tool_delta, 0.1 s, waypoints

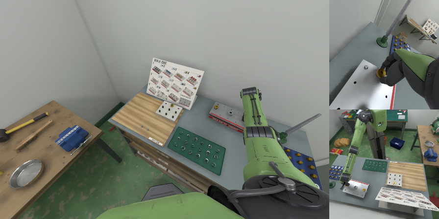R 543 605 411, -5 100 8, 79 8 -61, 15, tips 11 30 124, 23 65 125, 5 57 123, -10 44 56. Base. Camera 675, 0 77 64, 100 0 0

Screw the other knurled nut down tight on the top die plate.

R502500501501501500502t501499500i500502500m500502500r500500500 B500500500
